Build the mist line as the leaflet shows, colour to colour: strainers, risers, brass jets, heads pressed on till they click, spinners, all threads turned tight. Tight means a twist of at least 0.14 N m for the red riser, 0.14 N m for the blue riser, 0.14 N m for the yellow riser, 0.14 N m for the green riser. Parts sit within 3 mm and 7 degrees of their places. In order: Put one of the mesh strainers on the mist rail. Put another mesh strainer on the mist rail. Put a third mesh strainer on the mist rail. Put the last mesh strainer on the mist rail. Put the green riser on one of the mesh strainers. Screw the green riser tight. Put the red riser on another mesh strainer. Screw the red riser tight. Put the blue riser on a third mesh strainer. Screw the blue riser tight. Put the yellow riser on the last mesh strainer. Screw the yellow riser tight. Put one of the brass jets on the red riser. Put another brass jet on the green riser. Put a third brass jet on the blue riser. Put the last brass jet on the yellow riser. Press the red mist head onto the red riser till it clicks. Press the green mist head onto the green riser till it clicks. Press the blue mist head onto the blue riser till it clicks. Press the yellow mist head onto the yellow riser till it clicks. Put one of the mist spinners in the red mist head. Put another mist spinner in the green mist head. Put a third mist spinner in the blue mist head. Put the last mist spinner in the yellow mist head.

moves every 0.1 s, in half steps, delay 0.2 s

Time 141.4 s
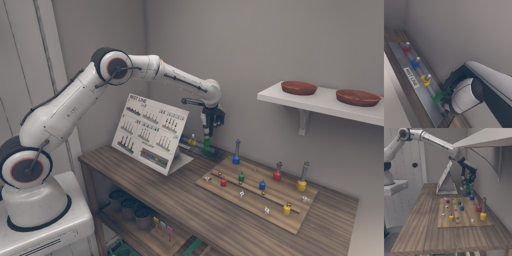C524 R524637517501600499512501599023t521544677i534588678m509589678r486557593l470555585e445540428

hold
hold
R498500500500502502500t500505500i500496500m500494500
R498498500500504500500
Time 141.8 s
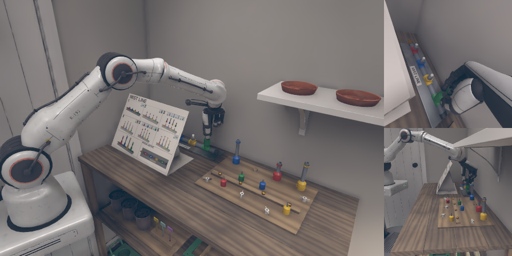C524 R524636517500600500507500600023t521544677i534588678m509589678r486557593l470555585e445540428

R498498500500504500500t500505500i500496500m500494499
R498498498500504500500t500504500i500495500m500494500
R500498498500504500500t500504500m500495500
R498498500500504500500t500499500i500495500m500495500
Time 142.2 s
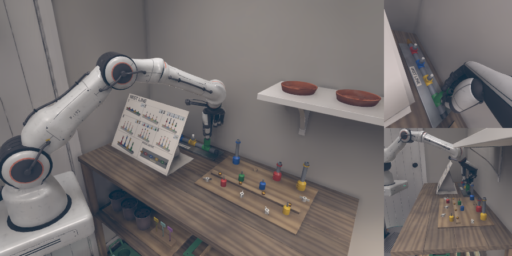C524 R524637517499600500509501600013t521549677i534584678m509583678r486557593l470555585e445540428

R498498500500504500500i500495500m500500499
R498498498500506500500i500495500
Rt500505499i500499499m499497499
R498498498500504500500t501509498i499497498m499494499r499500498l500501497
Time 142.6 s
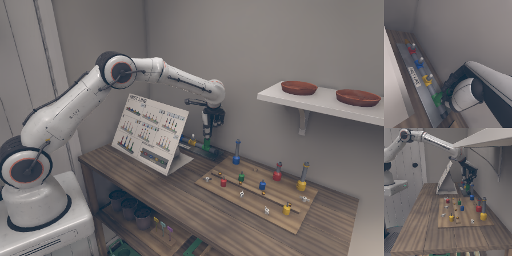C524 R524637518499600499513501599009t521549677i534578679m509579678r486557593l470555585e444539428

R498498498500504500500t501512497i498495498m499493498r500500496l501500496
R498498498500508498500r500500496l501501496
R498498498500526498500r500500496l501501496
R498498498500546500500m500494497r500500496l501501496
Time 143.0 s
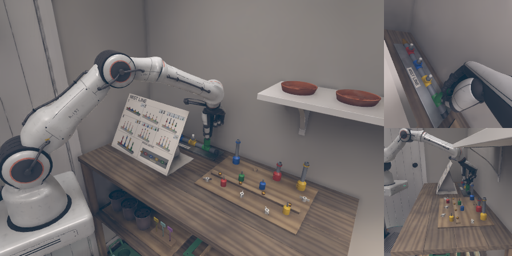C524 R524637518499600499516501599006t521550677i534578678m509578678r486557591l470556582e444538428

R498500498500552500500t502512497i499495498r500501496
R498500498500548500500t502513496i499494498m500493497r500501496l500501497
R498498500500542500500t502515495m500492496r499501496l500501497
R498500500498538498500i498493497r499501496l500501497
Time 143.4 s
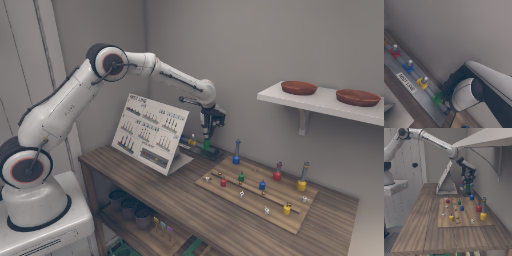C524 R524637518499600500543500590005t521551677i533577678m509578678r486557586l471557577e438533427

R496500499498536498500l500501497
R496500499498534500500r500502498l500501498
R498500500498532500500
R498500500498532500500i499494498m499491496r500502499
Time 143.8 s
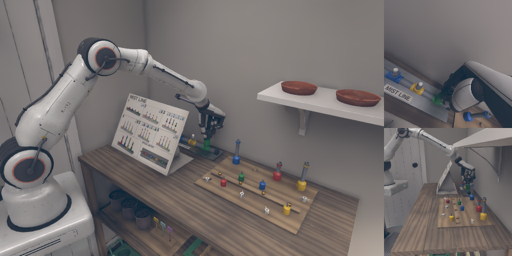C524 R524637518500600501568500573005t521551676i534577678m509578678r486558581l469558574e434530427

R496498499498534500500
R496500499498536502500
R498500500500542502500
R498500500498552500500
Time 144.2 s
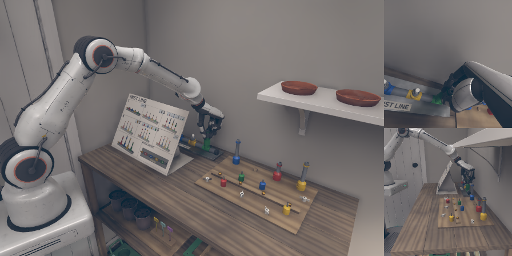C524 R524637518500600501584500554005t520551676i534577678m509578678r486560580l469559573e431529429

R498500500498566500500
R498500500498576500500
R498500502498576500500
R498498502498564500500
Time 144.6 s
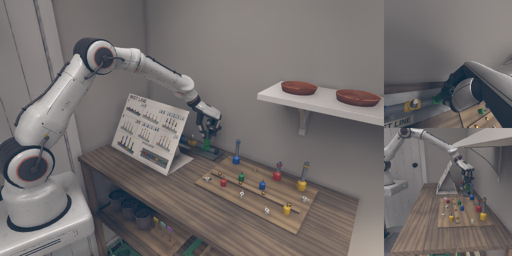C524 R524637518499600501599500510005t520551676i534577678m509578678r486560580l469559573e429533437

R498498502498538502500
R500498500498512502500
hold
hold
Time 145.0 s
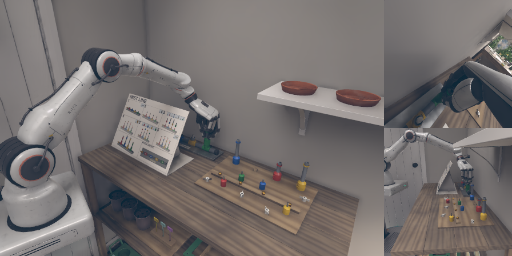C524 R524637518500600501596500473005t520551676i534577678m509578678r486560580l469559573e430539443

R498498500500498500500t501508498i499497499m500495498
R498498500500492500500t500499500i500499500m500499500
R500498500502466500500i500501500m500501500
R498498500502440500500t500499500i500502500m500502500
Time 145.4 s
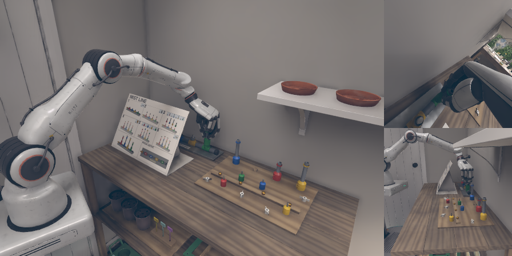C524 R524637518500600500596499474006t520551676i534577678m509578678r486560580l469559573e430539443

R498498498502430500500t500499500i500503500m500503500
R498498498502430500500t500497500i500503500m500504500
R498498498502436500500t500494500i500508500m500510500r500499502l500499502
R499496496502444500500t501496500m500510500r500497509l501497508
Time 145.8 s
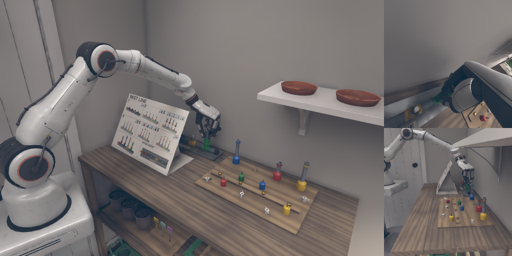C524 R524637518500600499599500517010t520548677i534580678m508580678r486560580l469559573e429531434

R501494494502452500500t501499500l500499506
R503496495504460501500m500501500r500499504l500499503
R501498496504464501500m500498500r500500503l500500502
R501498496502468502500r500500503
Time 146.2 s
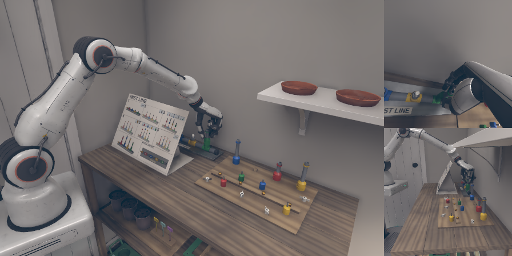C524 R523637518500600499583501555023t521544677i534587678m508590678r486557588l469557579e431529429

R498498498502468502500l501500502
R498498498502466502500r500500503l501500502
R498498498502464500500r500500503l500500502
R500498498502462500500l500500502
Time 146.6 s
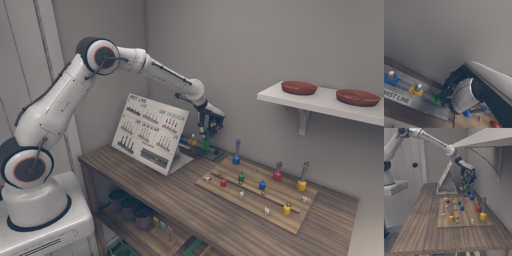C524 R524637518500600499567501574022t521545677i534587678m508588678r486557591l469557581e434530428

R498498498502458502500l500499502
R498498498501452504500l501499501
R498498498502446502500l501499501
R500498498502442502500
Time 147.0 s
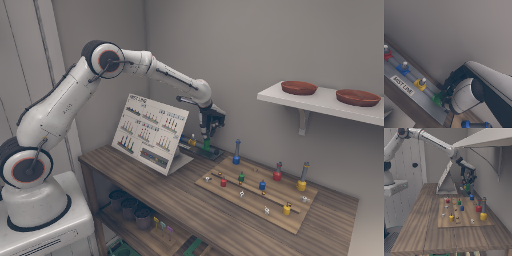C524 R524637518501600499545501589022t521545677i534587678m508588678r486557594l469556584e437532427

R498498498502456502500
R498498498501480504500
hold
R498498498502500502500
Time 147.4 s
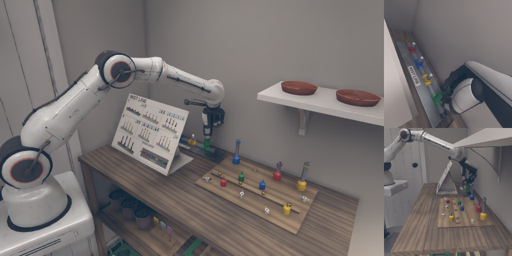C524 R524637518501600499509501600022t521545677i534587678m508588678r486557594l470555585e445539428

hold
hold
R498498500500502500500t500505500i500495500m501495500
R498498500500504500500
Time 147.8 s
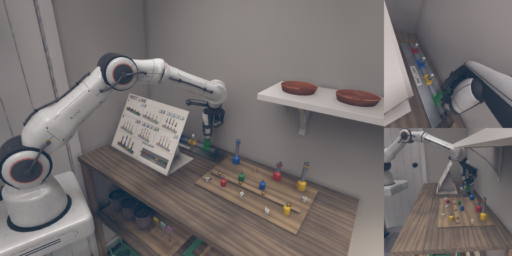C524 R524637517499600500507500600022t521545677i534587678m508588678r486557594l470555585e446541428

R498498498500504500500t500505500i499495500m500495500
R498498498500504500500t500505500i499495500m500495500
R498498498500506500500t500499500i500495500m500495500
Ri500494500m500495500
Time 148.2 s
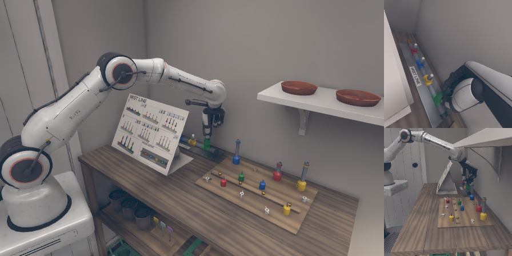C524 R524637518499600500509501600013t521549677i534583678m509583678r486557594l470555585e445540428

R498498498500504500500t500502500i500499500m500499500
R500498498500504500500t501508498i499497498m500498498r500500499l500500499
R498498498500504500500t502514496i499495497m499496497r500500496l501500496
R498498498500506500500t502516495i498493497m499493497
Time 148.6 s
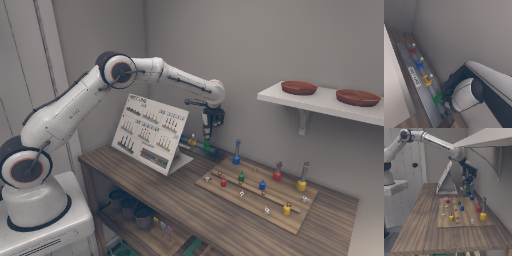C524 R524637518499600500512501599009t521549677i534578679m509579678r486557594l470555585e445539428

Rt501510497i499495498m499495498r500500496l501501496
R500496500500508498500r500500496l501501496
R500498498500526498500m500496498r499500496
R498498498500546500500t502511497r499501496l500501497
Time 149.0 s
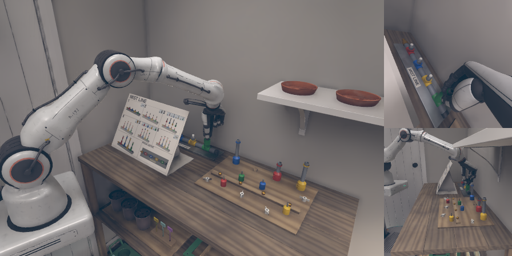C524 R524637517499600499516501599005t521551676i534578678m508578677r486557589l470556580e443538427

R498498500500552500500t502513496i498494498m500496498r500501496l500501497
R498498500500548498500t502514496m500495498r500501496l500501497
R498498500500544498500i498493498r500501496l500501497
R498498500498538498500
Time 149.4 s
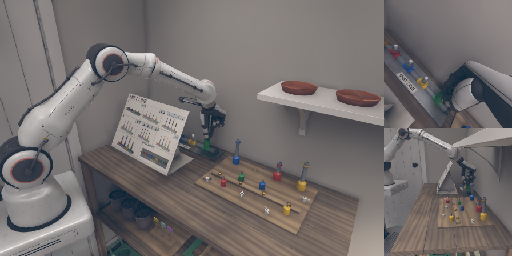C524 R524637517499600500543501590005t520552676i534578677m509578677r486558584l470557576e439533427

R498498500498534498500r499502498l500501498
R498498500498532500500
R498498500498532500500
R498498500498532500500t503515496r500502499
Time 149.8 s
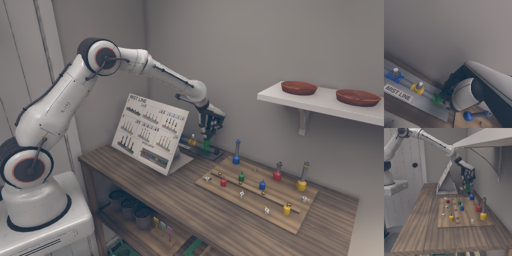C524 R524637518499600500568500573005t520552676i534577678m509578677r486559581l469559573e433530427

R498498500500534498500
R498498500500538498500
R500500500498542500500
R500500500498550500500
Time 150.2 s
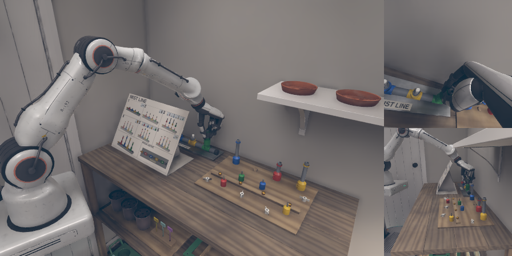C524 R523637518499600501584500554005t519552677i534577678m509578677r486561579l469559572e431529429

R500500500498564500500
R500500500498576500500
R500498500498576500500
R500498500498564500500
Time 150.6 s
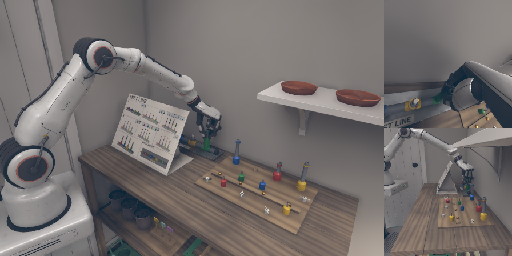C524 R523637518499600501598500519005t519552677i534577678m509578677r486561579l469559572e429531434

R500498500498538500500t504515495
hold
R500498500498502500500
hold
